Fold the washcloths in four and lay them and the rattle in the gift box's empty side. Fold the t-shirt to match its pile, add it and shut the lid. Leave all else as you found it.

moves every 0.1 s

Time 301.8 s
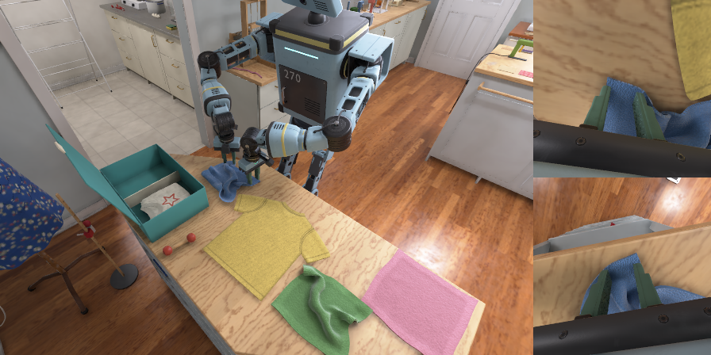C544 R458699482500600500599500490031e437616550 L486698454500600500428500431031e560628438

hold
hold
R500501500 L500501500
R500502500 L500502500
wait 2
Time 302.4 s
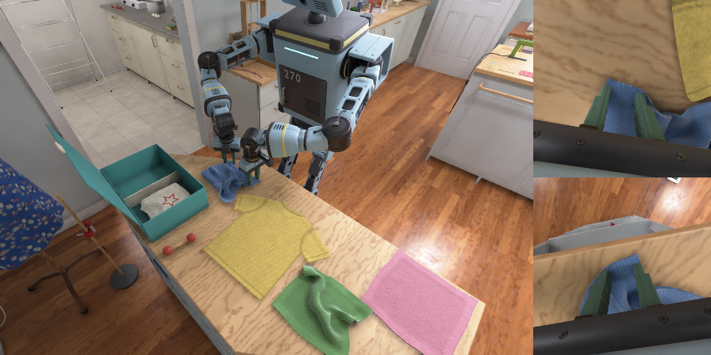C544 R458699482500600500599500490031e437616550 L486699454500600500428500431031e560628438

hold
R500501500 L500501500
R500502500 L500502500
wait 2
R500501500 L500501500
R500502500 L500502500
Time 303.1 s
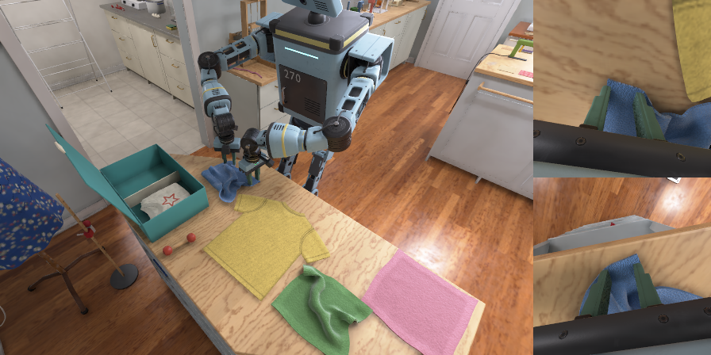C544 R458700482500600500599500490031e437616550 L486699454500600500428500431031e560629438

R500502500
hold
hold
L500502500
L500503500
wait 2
R500501500500500500497 L500502500500500500497
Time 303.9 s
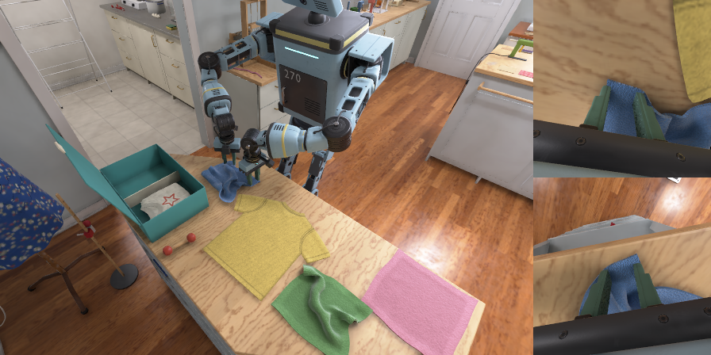C544 R458700482500600500599500490031e437617550 L486700454500600500428500431031e560629438

R500501500500500500496
L500501500500500500497
R500501500500500500497
L500502500501500500497
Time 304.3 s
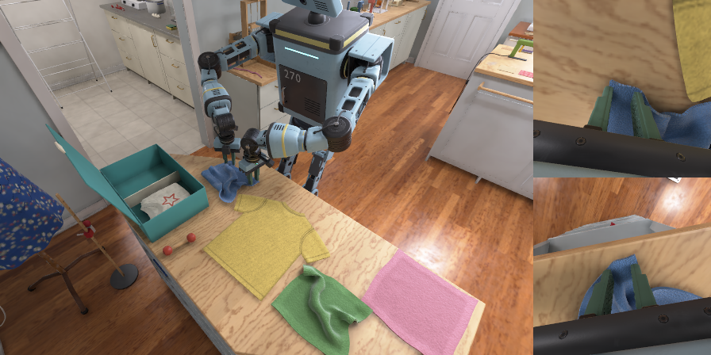C544 R458700482500600500599500490024e437617550 L486700454500600500428499431025e560629438

R500501500500500500497
L501501500500500499497
R500502500500500500497
L500502500500500500497
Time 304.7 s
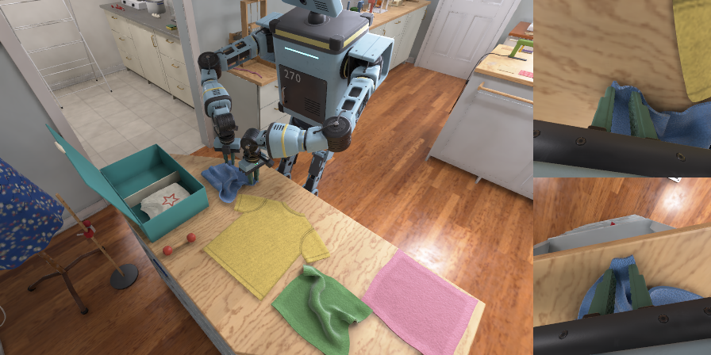C544 R458700482500600500599500490019e437617550 L486700454500600500428500431020e560629438

R500501500500500500497
L500502500500500500497
R499502500500500500497
L500501500501500500497
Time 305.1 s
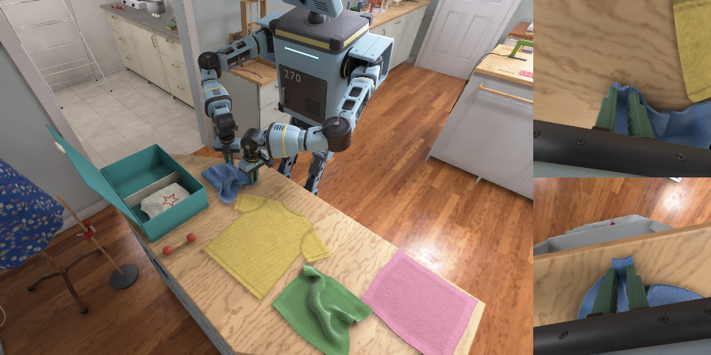C544 R458700482500600500599500490013e437617550 L486700454500600500428499431015e560629438

R500501500500500500497
L500502500500500500497
R500502500500500500497
hold
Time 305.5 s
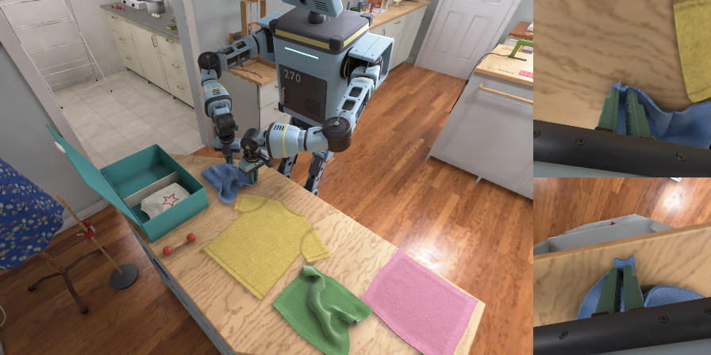C544 R458700482500600500599500490006e437617550 L486700454499600500428500431011e561629438

R500502500500500500497
hold
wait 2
L500502500500500500496
R500501500501500499504 L500502500500500500504
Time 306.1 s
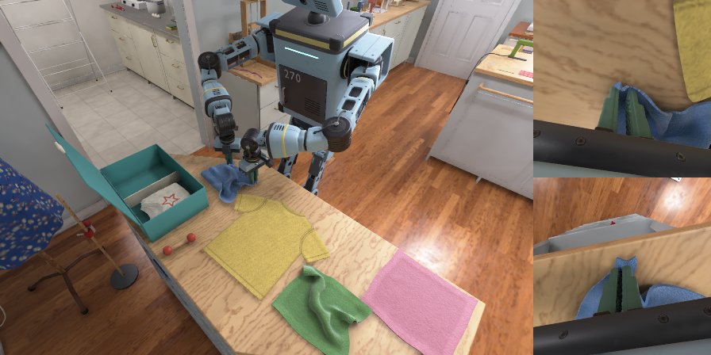C544 R458700482499600500599501490004e437617550 L486700454499600500428499431010e560629438

hold
R500502500500500500500 L501502500500500499504
hold
L500502500500500500504
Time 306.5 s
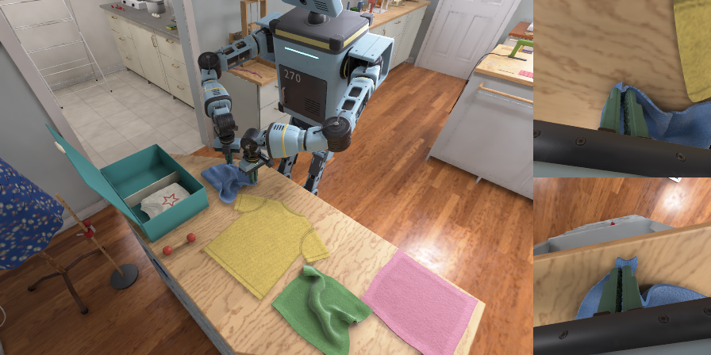C544 R458700482500600500599500489004e437617550 L486700454500600500428500431006e560629438

hold
L500502500500500500504
hold
L501502500501500500504
hold
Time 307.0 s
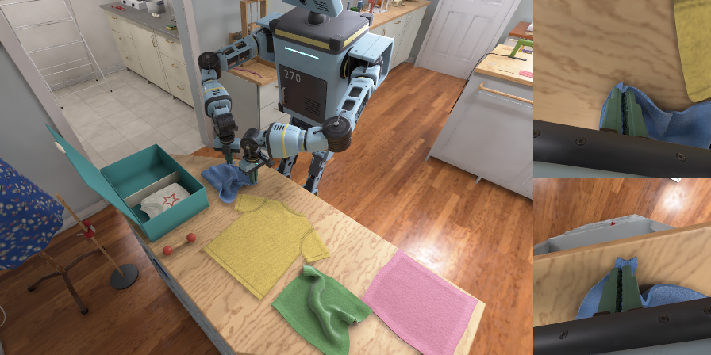C544 R458700482500600500599500489004e437617550 L486700454500600500428500431004e561629438

hold
R500498500 L500498500
R500494500e499493500 L500494500
R500489500 L500489499500500500504
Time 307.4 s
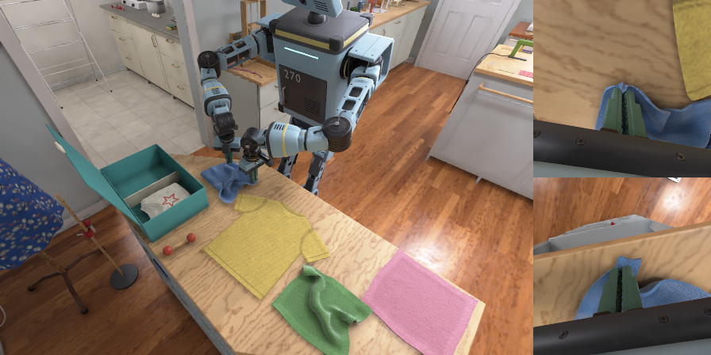C544 R458698482500600500599500489004e437615550 L486698454500600500428500431003e561629438

R500485500 L500485499
R500485501 L500484500
R500485500 L500484501e499489497
R500488500 L500488500
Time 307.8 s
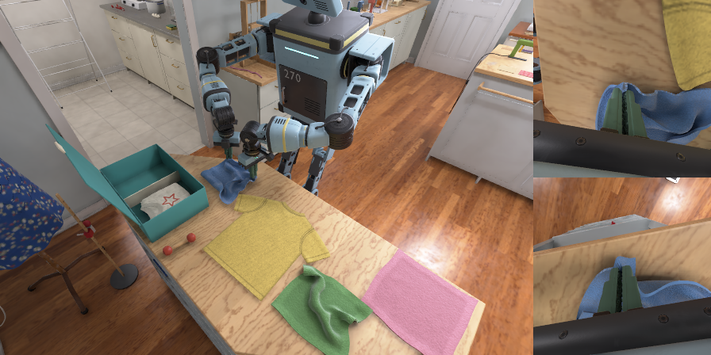C544 R458691482500600500599500490004e436612551 L486691454499600500428500431003e561625436

R499491500 L500492500
L500496500
R500499500
hold
hold
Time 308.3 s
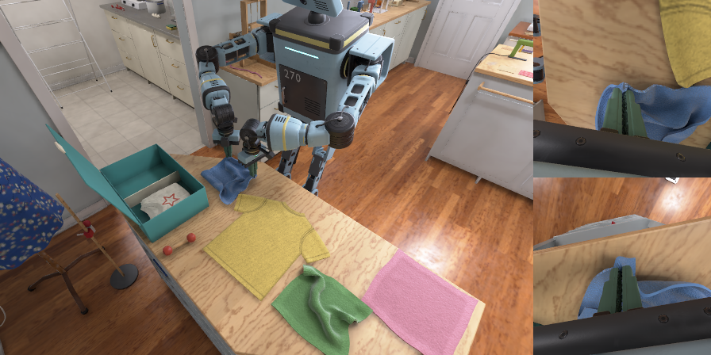C544 R458689482500600500599500489004e436610551 L486689454500600500428500431003e561623436

R498495501500497500500 L499495500
R496488502500494500500 L498489500
R494482503500490500500 L497481500
R493478504500487500500 L497477500
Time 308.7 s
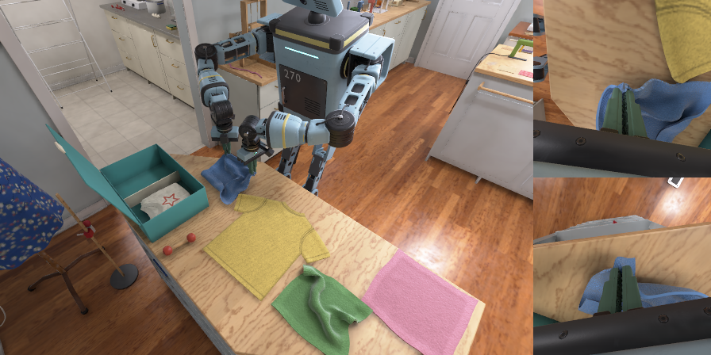C544 R456685483500600500600500498004e434608553 L485684454500600500428500431003e561621436

R491475505500486500500 L496475499
R491475505501486499500e494484508 L496475499
R491475505501486499500e495484508 L496474499
R492476505500487500500e496486508 L496474499
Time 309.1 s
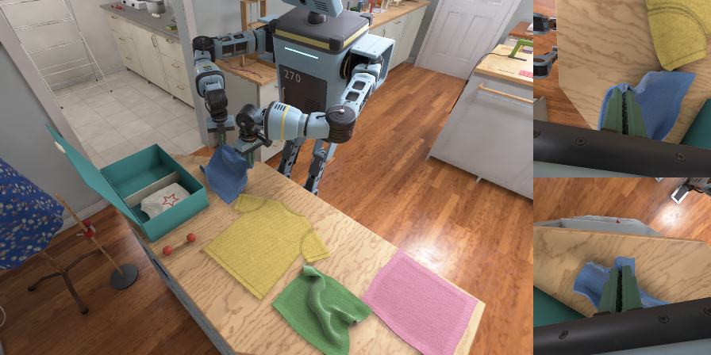C544 R452674485501600500598499520004e432601557 L483673453500600500428500431003e559616435

R492474504500486500500 L496474500
R492475505500486500500 L496476500
R493476504500487500500 L496475499
R494475503500489500500 L497474499
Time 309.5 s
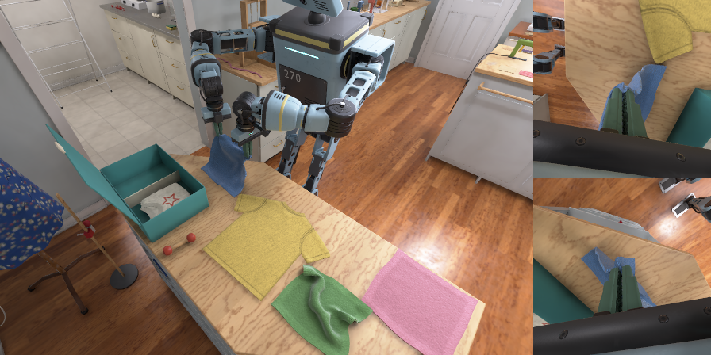C544 R449662487500600500592500539004e430596561 L482662453500600500428500431003e558610435

R494474503500490500500 L498474499
R495474502500491500500 L498474500e497484500
R496475502501492500500 L498475500e497483500
R495474503501491500500 L498475500
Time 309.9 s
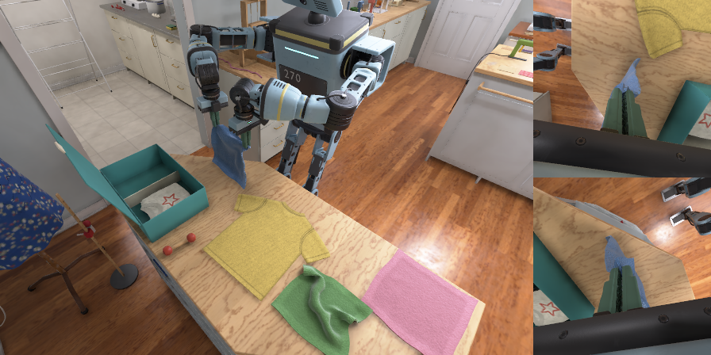C544 R447651488500600500585500552004e430591563 L481650453500600500428500431003e556604435

R495474503500491500500e500485505 L499475500
R495473502500491500500 L498473500
R495474502500491500500 L499474500
R495475503500492501500 L499476499
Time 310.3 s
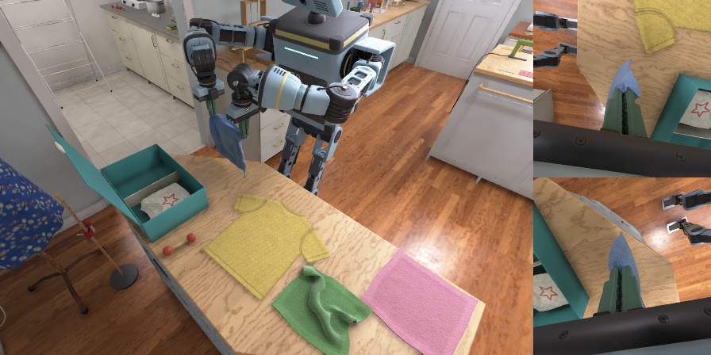C544 R446640489501600500578500562004e430585565 L480640454500600500428500431003e555598436

R496480503501493501500 L499481499
R497486502501495500500 L500486499
R498493501 L500493498
hold
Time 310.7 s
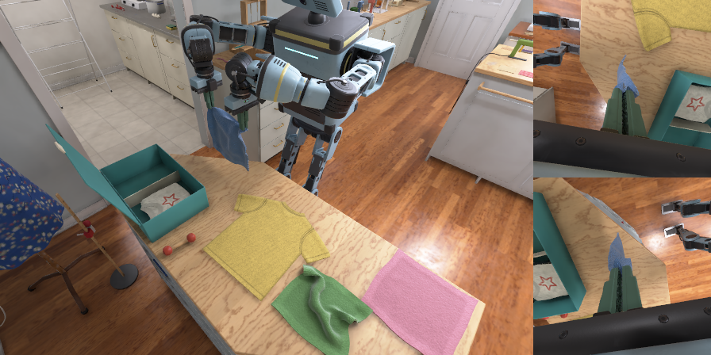C544 R445632490501600500572499569004e430582565 L479632454499600501428500431003e554594437

R499501501500500501500
R499501501
hold
hold
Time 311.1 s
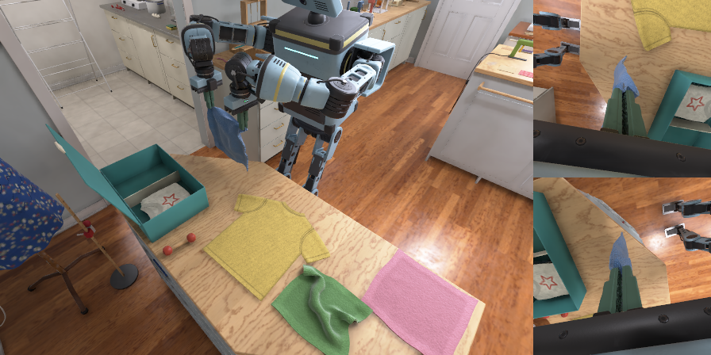C544 R444632490500600500572500569004e430582565 L479632454500600501427500431003e553594437

hold
hold
hold
hold
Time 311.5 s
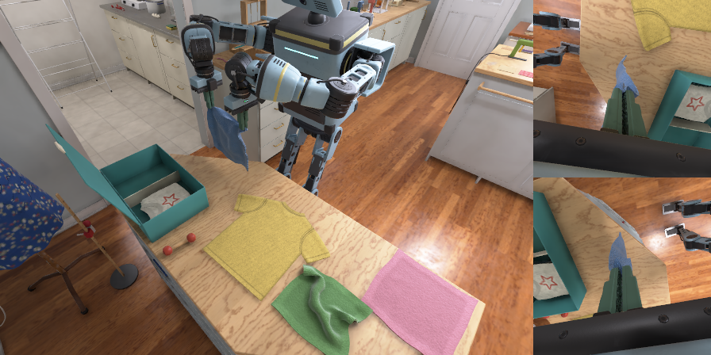C544 R444632490500600500572500569004e430582565 L479632454500600501427500431003e553594437

hold
hold
hold
hold
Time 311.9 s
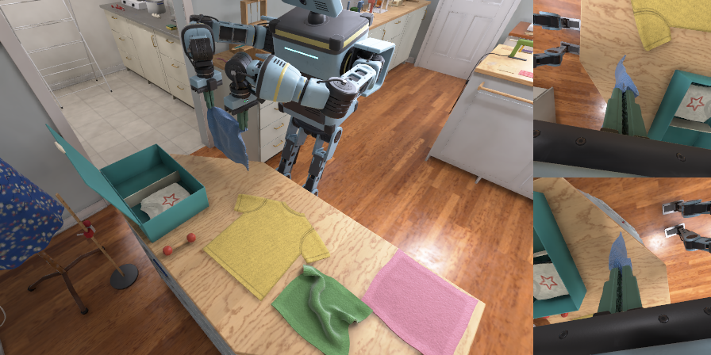C544 R444632490500600500572500569004e430582565 L479632454500600501427500431003e553594437

hold
hold
hold
hold
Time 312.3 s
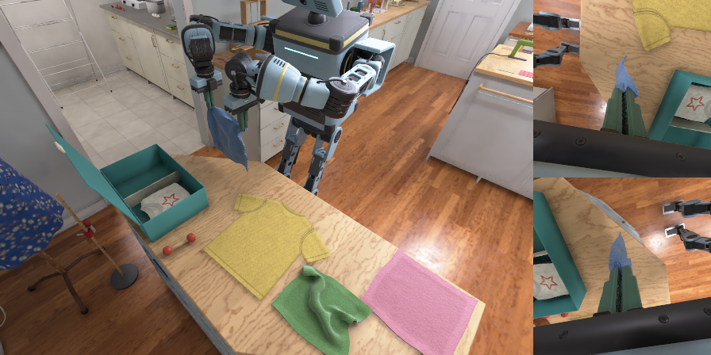C544 R444632490500600500572500569004e430582565 L479632454500600501427500431003e553594437

hold
hold
R500506501 L502506499
R501511502 L503511500
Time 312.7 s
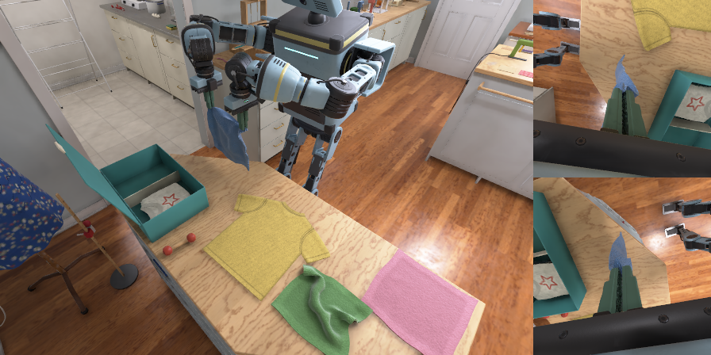C544 R445632490500600500572500569004e430583565 L479632454499600501428500431003e554595437

R502517502 L503517501
R502521502 L502521501
R499522500e499507499 L500522499
R496520496 L497520496
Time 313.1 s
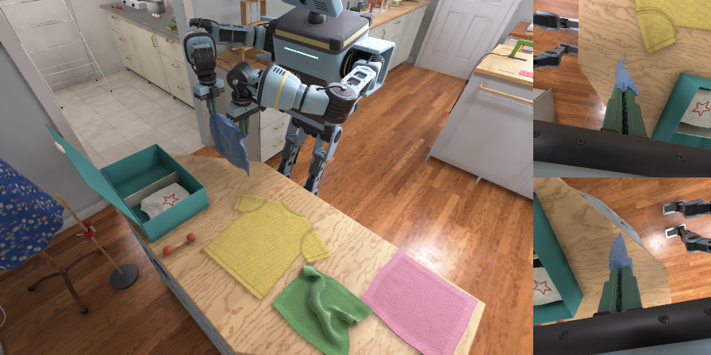C544 R445640490500600500572500569004e429586565 L480640455500600500428500431003e554599436

R492516492 L493517492
R489516489 L489516488
R487515488 L488515486
R486515488 L488515486
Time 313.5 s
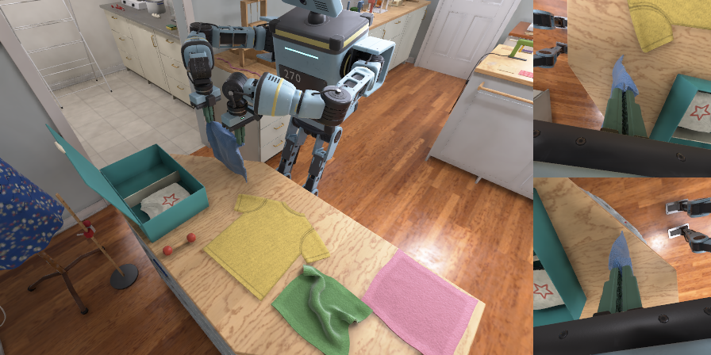C544 R441647486500600500572500569004e430590562 L475646450500600501428500431003e551602438

R487515488 L488515487e491502507
R487516488 L488516486
R487516488 L489516486
R488517488 L489518486
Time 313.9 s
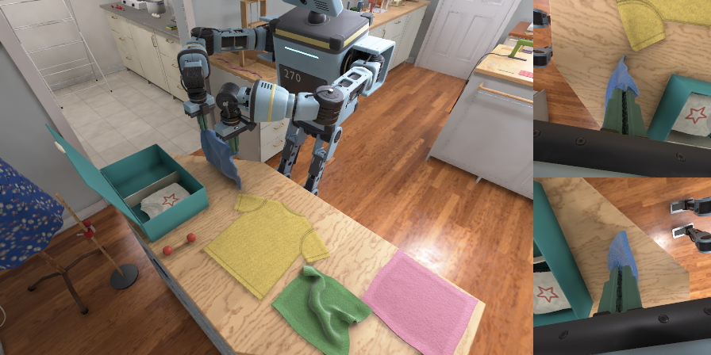C544 R435653481500600500572500569004e432593557 L469653445500600501428500431003e547604441

R487516488 L489517487
R487517488 L489516487
R487517488 L489516486
R488516488 L489516486
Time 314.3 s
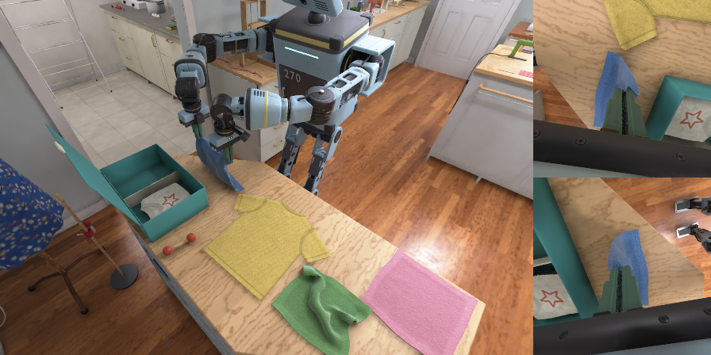C544 R430659475500600500572500569004e435598552 L464659440500600501428500431003e542606446

R488516489 L489516487
R488516489 L489517487
R488515489 L490516487
R489514490 L491514488
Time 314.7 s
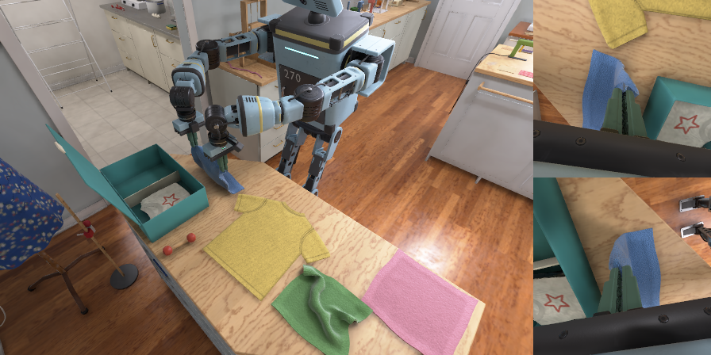C544 R425666470501600500572500569004e439602545 L459666435500600501428501431003e534608455

R489514490 L493511490
R488515489 L497506494e478498532
R490513492
R495507496 L501501498
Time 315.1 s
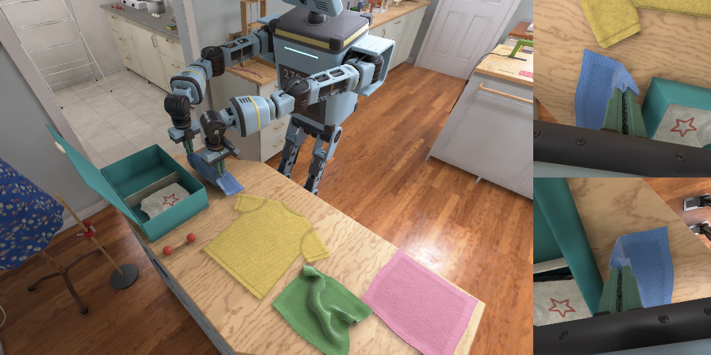C544 R420671466501600500572500569004e444607539 L456668433499600501428500431003e526608467

hold
hold
hold
R499504502499500502500 L499504498498499500500e509504486
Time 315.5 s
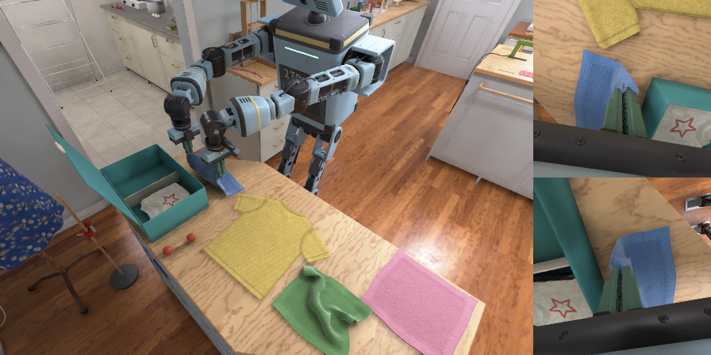C544 R420671466500600500572500569004e445607538 L456668433499600501428500431003e526608467

R499507503498500504500e489497511 L500508497496499502500e520508470
R500510503496500506500 L501513497495500504500
R501509503494500507500 L501514496493500506500
R503513506493500507500 L502517498493500506500
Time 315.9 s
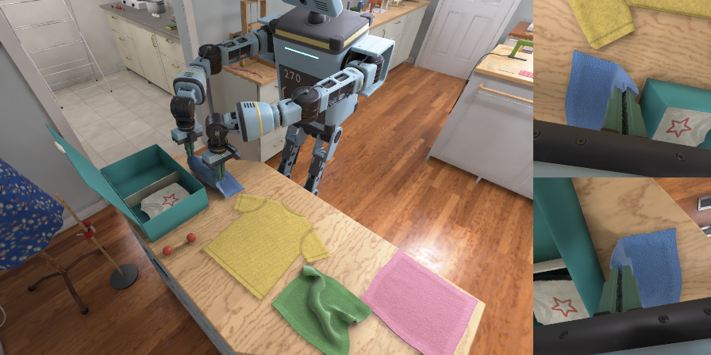C544 R421674466493600494571510569004e440606544 L456673432493600493428491431003e534612454

R502513506493500507500 L502515499493500506500
R503511506494500507500 L504514500493500505500
R504512507495500506500 L506514502493499505500
R505512508494501506500 L508513504494499505500
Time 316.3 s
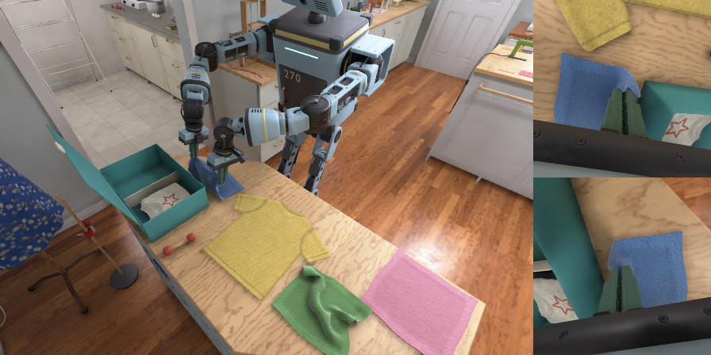C544 R423679469483597484569523568004e435606551 L457679433484597484430477432003e542615447

R506512508494501506500 L509513505494500505500
R506511508495500505500 L509512505494500505500
R505511508495500505500 L509512505494500505500
R505511508495500506500 L509512506494500505500
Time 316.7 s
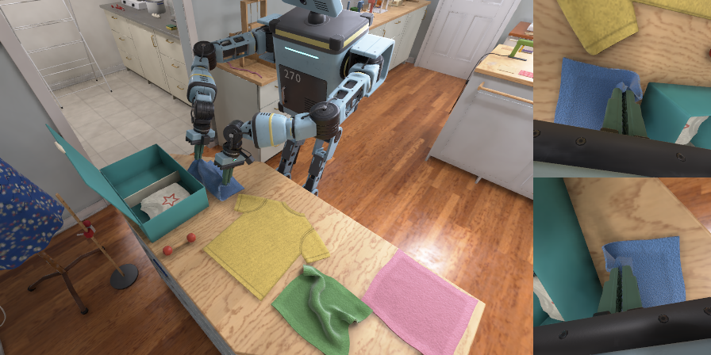C544 R426684471475594476567534566004e432607557 L460683435476594476432466435003e549618442

R505512508495501506500e496501508 L509512506494500505500
R506512509495501505500e497502507 L509512505495500504500
R506511509496500505500 L509512505495499504500
R506511508496500504500 L509511506495499504500
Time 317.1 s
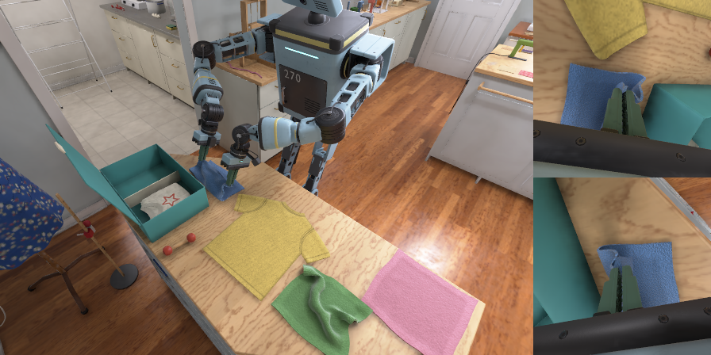C544 R428688474468590469564544563004e431608560 L462687438468590469435456438003e554621439

R506513509496501504500 L510513507496500503500e508504496
R506511509496501504500 L510512506496500503500
R506511509496501504500 L509511506495499503500
R506511508497500504500 L510512506496499503500
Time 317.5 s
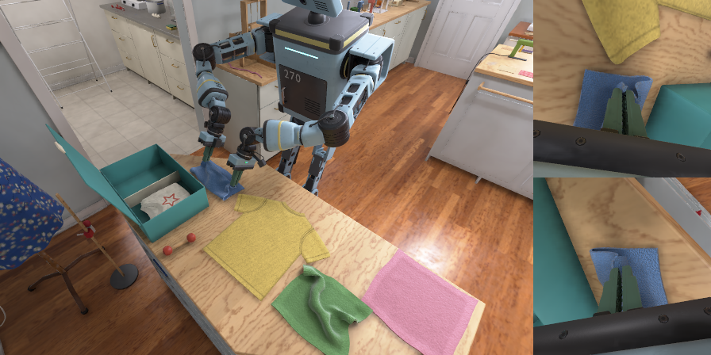C544 R431692477463586464562552560004e430612563 L466692441463586464438448441003e557623438

R506511508497500504500 L510511506496500503500
R505509507497501503500 L508510504496500503500
R503507506498501502500 L507508503
R501504504
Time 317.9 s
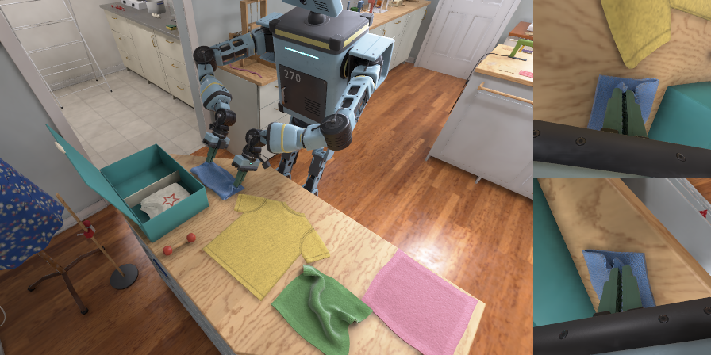C544 R434696479459582461559557558004e430615564 L468696444459582460441443443003e560626438

R500503503500500501500 L503502500499499500500
hold
hold
R500502503 L504502500
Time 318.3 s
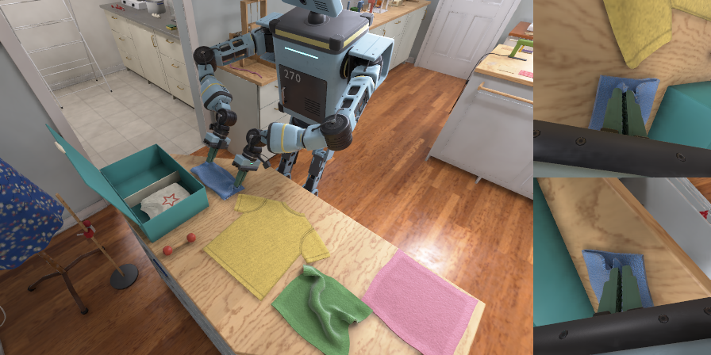C544 R434696480459582460558557558004e430615564 L468696444459582460441442444003e560627438

R501502504 L505503501
R503503505 L506503502
R504503506 L507502503
R503502506 L506502503
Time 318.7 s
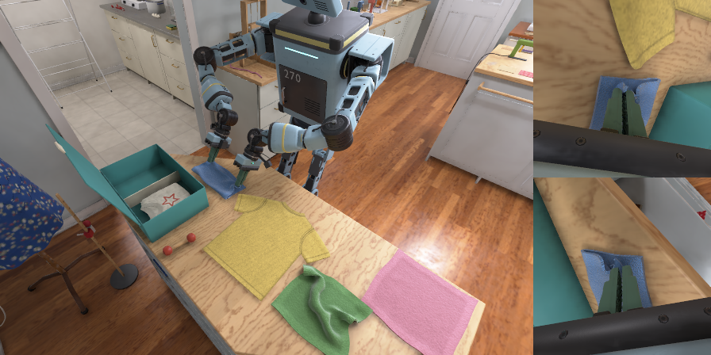C544 R435696481459582460558557558004e430616565 L470696445459582460441442443003e560627438

R502502505 L505503502
hold
hold
L503501499
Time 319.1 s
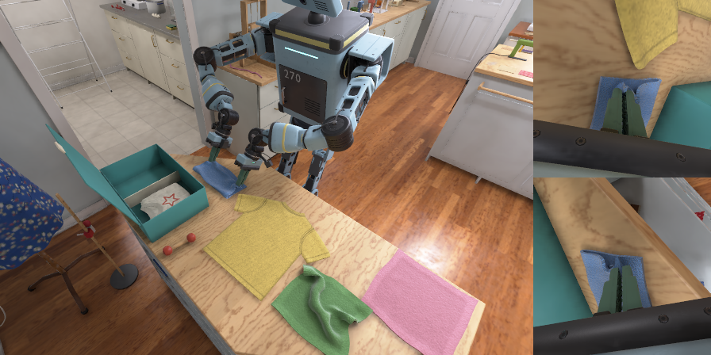C544 R436697482459582460558557558004e430616565 L470696446459582460441442444003e561627438

hold
R499501502500501500518 L503501499500499499519
hold
hold
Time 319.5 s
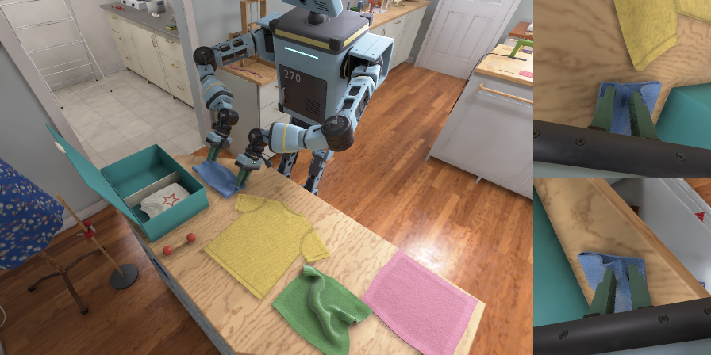C544 R436697482458582461559557557021e430616565 L471697445459582459441443443022e561627437

L501501501
hold
hold
hold
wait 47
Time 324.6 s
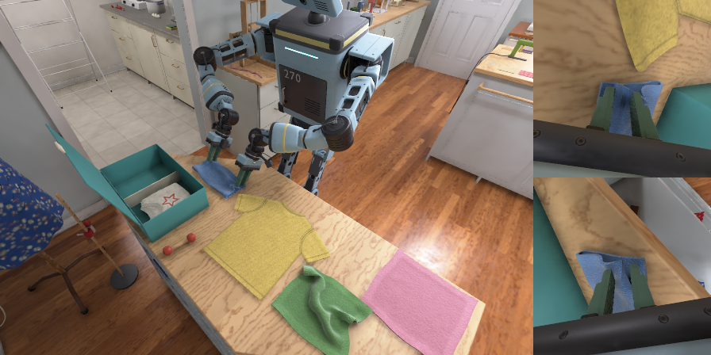C544 R436697482459582461559557557021e430616565 L471697446460582459441443443022e561627437

R502497502 L502497502
R505492504 L504492504
R507486506e497490503 L506486507
R507483508e497487504 L507483509
